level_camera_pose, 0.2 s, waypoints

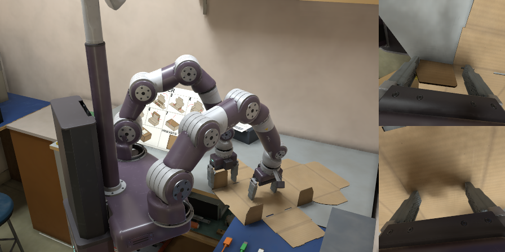R 273 856 1180, -9 98 20, -90 1 -44, 93. L 124 844 1240, -1 100 0, 90 1 43, 92. Camera 874, 0 44 90, 100 1 0
R568714545491598520410501456093 L531711560499600500590501543092

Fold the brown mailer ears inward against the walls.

R568717545492597521410502456094 L532708561499600500590501543092
